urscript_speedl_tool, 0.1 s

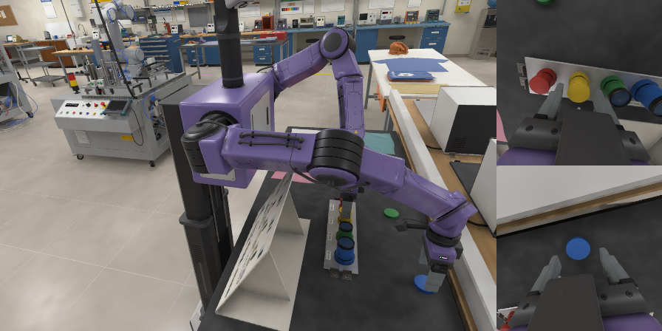R 425 650 514, 0 100 0, -32 0 -95, 76. L 286 632 773, 0 100 0, -32 0 -95, 59. Base. Camera 1502, -4 50 87, 100 7 0

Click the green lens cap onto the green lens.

speedl(in_tool([0.000, 0.000, 0.000, 0.00, 0.00, 0.00]), a=5) # right
rq_move(49) # right
speedl(in_tool([-0.006, -0.009, -0.066, 0.00, 0.00, 0.00]), a=5) # left
rq_move(95) # left
set_base([0.000, 0.000, 0.00])
